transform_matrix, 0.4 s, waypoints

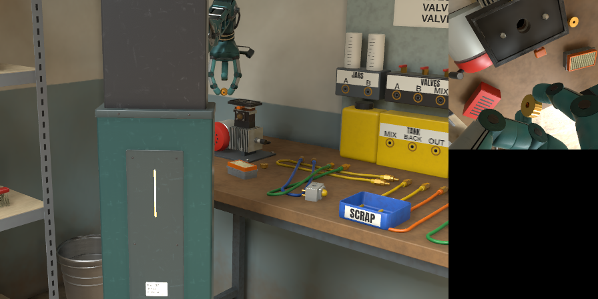R 524 -121 212, -27 0 -96, -96 1 27, 30, tips 0 30 107, 17 10 155, -17 10 155. Base. Camera -1410 -169 505, 97 2 -24, 3 -100 1
matrix: -0.013 -0.963 -0.268 0.524 -1.000 0.014 -0.003 -0.121 0.007 0.268 -0.963 0.212; gripper: 0.030; thumb: 0.000 0.030 0.107; index: 0.017 0.010 0.155; middle: -0.017 0.010 0.155
base: 0.000 0.000 0.000

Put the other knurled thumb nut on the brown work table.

matrix: 0.221 -0.973 0.071 0.449 -0.975 -0.220 0.015 -0.029 0.001 -0.073 -0.997 0.184; gripper: 0.015; thumb: 0.000 0.029 0.106; index: 0.011 0.006 0.153; middle: -0.012 0.007 0.152
